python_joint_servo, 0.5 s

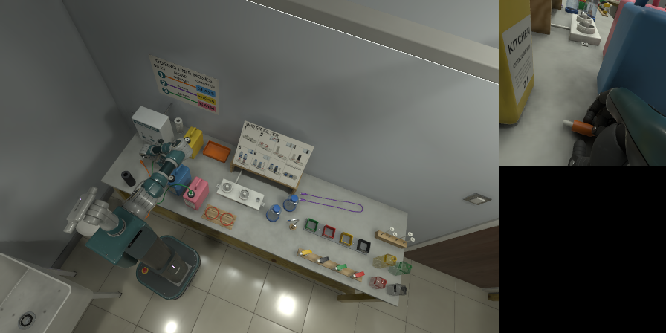R joints 34 84 -71 96 -101 102 33, 216 -531 -1, -16 -38 -91, -98 20 8, 14, tips 17 27 107, 17 68 108, 6 44 74, -10 40 66, -22 39 60. Torso joints 693. Base. Camera -491 28 1631, 15 -44 -88, -87 -48 9
arm.servo_j([0.596, 1.474, -1.238, 1.672, -1.759, 1.776, 0.574])
arm.gripper.move(0.014)
arm.move_thumb(0.017, 0.027, 0.107)
arm.move_index(0.017, 0.068, 0.108)
arm.move_middle(0.006, 0.044, 0.074)
arm.move_ring(-0.010, 0.040, 0.066)
arm.move_little(-0.022, 0.039, 0.060)
torso.move(0.693)
base.move(0.000, 0.000, 0.000)

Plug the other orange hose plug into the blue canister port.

arm.servo_j([0.595, 1.458, -1.249, 1.777, -1.940, 1.786, 0.567])
arm.move_little(-0.021, 0.039, 0.060)
